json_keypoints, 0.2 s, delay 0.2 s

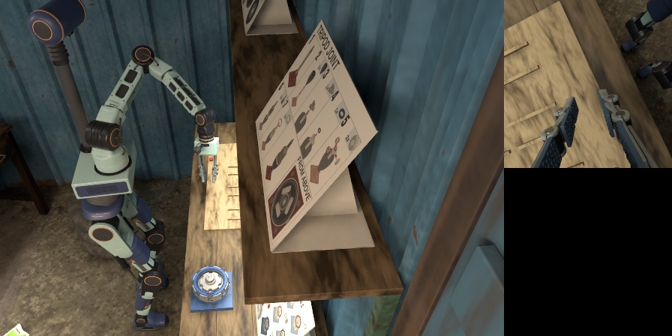R 413 2 916, -5 -23 -97, -96 27 -2, 34. Base. Camera 434 -1378 2135, 9 75 -65, 99 -14 -2
{"arm": {"points": [418.1, 29.5, 1032.8, 438.6, -5.0, 916.5, 386.6, 9.8, 915.5]}, "base": [0.0, 0.0, 0.000]}

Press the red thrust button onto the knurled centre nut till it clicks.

{"arm": {"points": [412.0, 113.4, 1025.8, 444.0, 84.0, 910.8, 390.2, 77.7, 910.1]}, "base": [-0.1, 0.0, 0.000]}
